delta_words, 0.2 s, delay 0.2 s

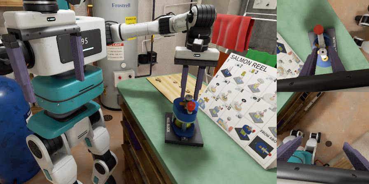R -194 186 397, 0 100 0, -53 0 -85, 128. L 183 295 555, 0 100 0, -99 0 16, 33. Base. Camera 476, 1 45 89, 100 -1 0

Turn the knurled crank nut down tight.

R right 0 L right 1 ccw 47 B500500500
